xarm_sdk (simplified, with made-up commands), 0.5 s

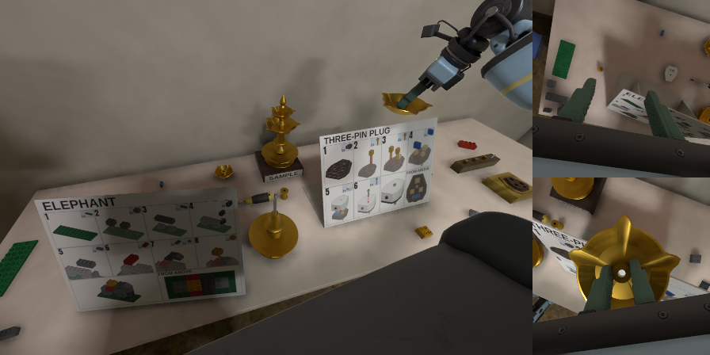R 526 -566 349, 36 19 -91, 49 -87 1, 23. L 583 360 432, 31 -2 -95, -6 -100 0, 64. Base. Head -20 46. Camera 154 -28 601, 65 -24 -72, -34 -94 0
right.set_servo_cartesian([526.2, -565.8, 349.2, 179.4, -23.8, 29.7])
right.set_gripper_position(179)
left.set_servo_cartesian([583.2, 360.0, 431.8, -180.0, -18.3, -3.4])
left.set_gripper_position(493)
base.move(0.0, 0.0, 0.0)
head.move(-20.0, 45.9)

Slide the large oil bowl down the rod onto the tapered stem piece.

right.set_servo_cartesian([525.5, -565.9, 350.5, 179.4, -23.9, 29.7])
right.set_gripper_position(0)
left.set_servo_cartesian([582.5, 360.2, 432.2, -180.0, -18.3, -3.5])
base.move(13.7, 81.2, -1.5)
